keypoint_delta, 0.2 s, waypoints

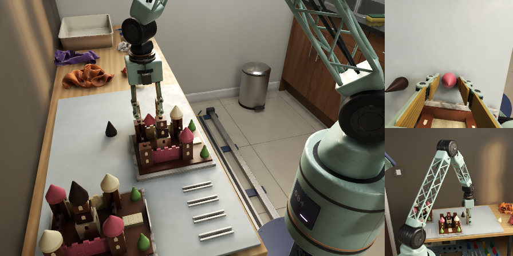R -167 637 930, 0 100 0, 96 0 28, 58. Base. Camera 1454, 0 60 80, 100 0 0

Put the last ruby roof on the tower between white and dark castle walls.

R500500500517500505482500495
